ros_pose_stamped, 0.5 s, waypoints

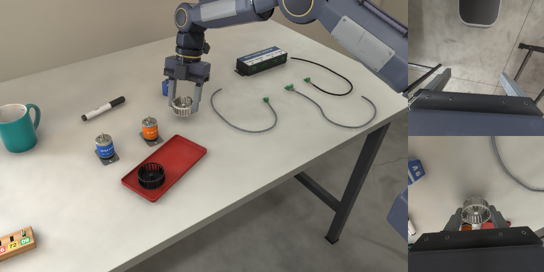R 207 -769 844, 28 14 -95, -42 91 1, 59. L 446 -4 1117, 0 0 -100, 0 100 0, 110. Camera 690 -163 1389, -52 -56 -65, -74 67 1
right_pose: {position: {x: 0.2065, y: -0.7687, z: 0.8437}, orientation: {x: -0.214, y: 0.964, z: 0.039, w: 0.153}}
right_gripper: {position: 0.0589}
left_pose: {position: {x: 0.4459, y: -0.0040, z: 1.1166}, orientation: {x: 0.000, y: -1.000, z: -0.001, w: 0.001}}
left_gripper: {position: 0.1100}

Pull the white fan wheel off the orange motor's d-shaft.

right_pose: {position: {x: 0.2067, y: -0.7688, z: 0.8155}, orientation: {x: -0.254, y: 0.954, z: 0.041, w: 0.151}}
right_gripper: {position: 0.0430}
left_pose: {position: {x: 0.4457, y: -0.0035, z: 1.1167}, orientation: {x: 0.000, y: -1.000, z: 0.000, w: 0.000}}
